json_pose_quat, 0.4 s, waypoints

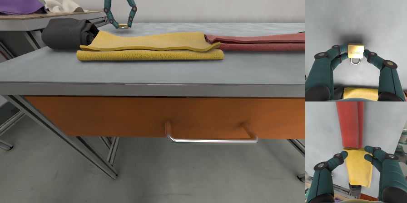R 420 -169 274, 29 1 -96, -96 -1 -29, 40, tips 0 -29 146, 12 28 147, -12 28 147. L 697 120 187, 4 -1 -100, 11 -99 2, 34, tips 0 25 145, 12 -26 146, -12 -26 146. Base. Head 0 43. Camera 174 0 235, 73 0 -68, 0 -100 0
{"right": {"position": [0.420, -0.169, 0.274], "rotation": [0.107, -0.702, 0.697, -0.099], "gripper": 0.040, "thumb": [0.000, -0.029, 0.146], "index": [0.012, 0.028, 0.147], "middle": [-0.012, 0.028, 0.147]}, "left": {"position": [0.697, 0.120, 0.187], "rotation": [0.008, 0.998, 0.057, 0.017], "gripper": 0.034, "thumb": [0.000, 0.025, 0.145], "index": [0.012, -0.026, 0.146], "middle": [-0.012, -0.026, 0.146]}, "base": [0.000, 0.000, 0.000], "head": [-0.001, 0.749]}

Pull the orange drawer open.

{"right": {"thumb": [0.000, -0.029, 0.145], "middle": [-0.012, 0.028, 0.146]}, "left": {"position": [0.668, 0.132, 0.242], "rotation": [0.007, 0.999, 0.041, 0.004], "gripper": 0.019, "thumb": [0.000, -0.001, 0.134], "index": [0.012, -0.003, 0.138], "middle": [-0.012, -0.004, 0.140]}, "head": [-0.001, 0.747]}
